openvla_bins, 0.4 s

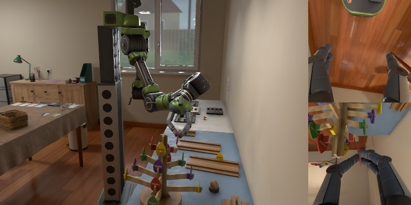R 92 116 875, -12 88 -47, 99 6 -15, 0, tips 0 -7 143, 12 7 146, -12 6 146. L -153 10 2112, 0 97 24, -100 -1 5, 126, tips 0 75 145, 12 -74 147, -12 -74 147. Base. Camera 1404, 0 -97 -24

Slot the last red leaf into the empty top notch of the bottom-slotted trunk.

128 131 129 128 128 128 0 128 128 128 128 128 128 128 128 128 128 128 128 128 128 128 255 128 128 128 128 128 128 128 128 128 128 128 128
